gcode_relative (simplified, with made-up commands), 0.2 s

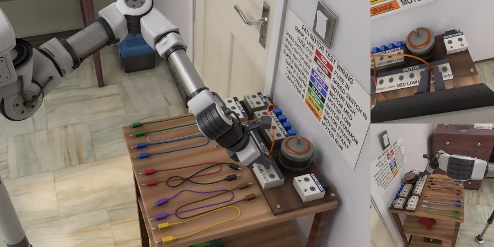R 727 -351 890, 61 -20 -76, -31 -95 0, 10. Base. Camera 80 -944 1802, 41 61 -68, 83 -56 -1

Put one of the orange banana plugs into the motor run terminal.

G91 G1 X0.0 Y-0.4 Z-2.8 A0.0 B0.0 C0.0 S0.3
